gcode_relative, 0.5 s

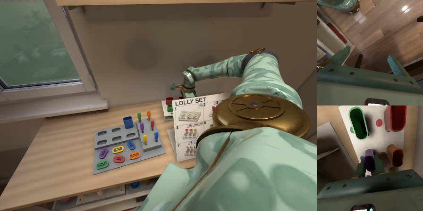R 306 -623 883, 0 1 -100, 68 -74 -1, 24. L 323 430 799, 0 0 -100, 0 100 0, 110. Base. Head -54 43. Camera 102 -67 1416, 43 -60 -68, -81 -58 0

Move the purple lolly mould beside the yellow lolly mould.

T1 G91 G1 X-6.3 Y-5.5 Z55.4 A0.0 B0.0 C0.0 S0.0
